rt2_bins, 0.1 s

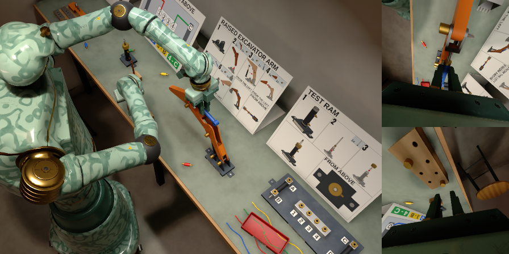R 315 234 95, -6 49 -87, -99 -13 -1, 24. L 562 -14 235, 8 -15 -98, 92 39 1, 14. Base. Camera 304 -711 1267, 15 52 -84, 96 -29 0

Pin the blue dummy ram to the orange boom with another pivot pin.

0 128 128 128 128 128 128 200 128 128 128 128 128 128 255 128 128 128
